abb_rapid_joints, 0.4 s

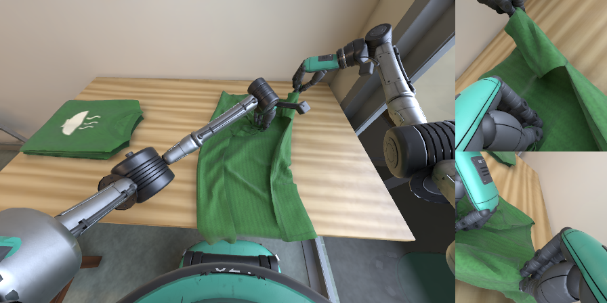R joints 74 24 -21 41 78 -87 -76, 676 -230 913, 12 21 -97, 26 94 24, 0, tips 15 38 125, 22 51 126, 4 49 126, -12 47 122, -28 49 110. L joints 59 -1 -55 78 19 -76 38, 571 -119 826, -1 -3 -100, -94 33 0, 0, tips 15 -39 125, 21 -50 126, 3 -49 126, -13 -47 122, -28 -49 109. Torso joints 211. Base. Head 3 46. Camera 150 4 1248, 57 4 -82, 5 -100 -1
T_ROB_R: MoveAbsJ [74.1,23.5,-20.9,40.6,78.4,-87.1,-76.1], vmax, fine, tool0;
T_ROB_R: g_MoveTo 0.0;
T_ROB_R: Set_thumb [15.0,38.0,125.1];
T_ROB_R: Set_index [21.8,50.8,125.8];
T_ROB_R: Set_middle [4.0,49.4,126.0];
T_ROB_R: Set_ring [-12.4,47.1,121.9];
T_ROB_R: Set_little [-27.9,49.2,109.5];
T_ROB_L: MoveAbsJ [58.7,-0.5,-55.2,77.6,19.4,-76.1,37.7], vmax, fine, tool0;
T_ROB_L: g_MoveTo 0.0;
T_ROB_L: Set_thumb [14.5,-38.6,125.1];
T_ROB_L: Set_index [20.9,-49.9,125.5];
T_ROB_L: Set_middle [3.3,-49.1,126.1];
T_ROB_L: Set_ring [-12.8,-46.8,122.1];
T_ROB_L: Set_little [-27.5,-49.2,109.5];
Set_torso [210.9];
Set_base [0.0,0.0,0.0];
Set_head [2.9,45.7];

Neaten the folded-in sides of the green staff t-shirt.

T_ROB_R: Set_thumb [21.0,82.8,98.7];
T_ROB_R: Set_index [17.7,24.1,111.6];
T_ROB_R: Set_middle [5.1,36.1,118.5];
T_ROB_R: Set_ring [-12.4,47.0,121.9];
T_ROB_R: Set_little [-27.9,49.5,109.5];
T_ROB_L: MoveAbsJ [60.9,0.6,-52.8,79.0,21.7,-78.9,35.7], vmax, fine, tool0;
T_ROB_L: Set_thumb [16.5,-53.5,120.3];
T_ROB_L: Set_index [20.0,-41.8,122.5];
T_ROB_L: Set_middle [4.0,-44.8,123.8];
T_ROB_L: Set_ring [-12.8,-47.6,122.1];
T_ROB_L: Set_little [-27.7,-49.6,109.5];
Set_base [-0.2,0.0,0.0];
